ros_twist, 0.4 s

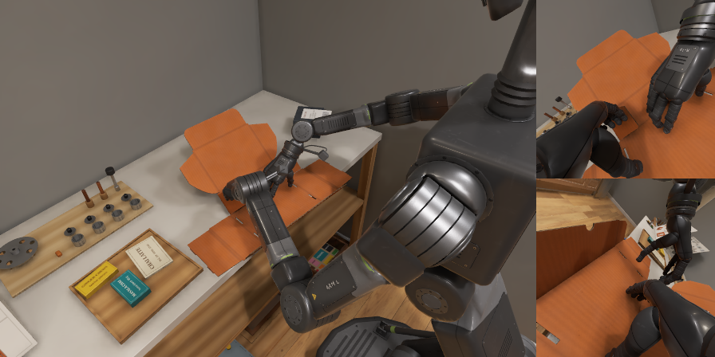R 511 -46 834, 13 3 -99, 2 100 3, 96, tips 15 -14 122, 21 106 124, 4 107 125, -13 107 122, -28 104 102. L 527 84 880, 8 -17 -98, -95 27 -12, 73, tips 15 -3 124, 21 -91 125, 4 -91 125, -13 -91 121, -27 -89 109. Base. Camera -68 613 1639, 53 -56 -64, -75 -66 -5

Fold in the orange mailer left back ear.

right_twist: {linear: {x: 0.000, y: 0.000, z: 0.000}, angular: {x: 0.00, y: 0.00, z: 0.00}}
right_gripper: {position: 0.091}
right_thumb: {thumb_x: 0.000, thumb_y: 0.000, thumb_z: 0.000}
right_index: {index_x: 0.000, index_y: 0.000, index_z: 0.000}
right_middle: {middle_x: 0.000, middle_y: 0.000, middle_z: 0.000}
right_ring: {ring_x: 0.000, ring_y: 0.000, ring_z: 0.000}
right_little: {little_x: 0.000, little_y: 0.000, little_z: 0.000}
left_twist: {linear: {x: 0.003, y: 0.003, z: -0.003}, angular: {x: 0.00, y: 0.00, z: 0.00}}
left_gripper: {position: 0.073}
left_thumb: {thumb_x: 0.000, thumb_y: 0.000, thumb_z: 0.000}
left_index: {index_x: 0.000, index_y: 0.000, index_z: 0.000}
left_middle: {middle_x: 0.000, middle_y: 0.000, middle_z: 0.000}
left_ring: {ring_x: 0.000, ring_y: 0.000, ring_z: 0.000}
left_little: {little_x: 0.000, little_y: 0.000, little_z: 0.000}
cmd_vel: {linear: {x: 0.000, y: 0.000}, angular: {z: 0.000}}
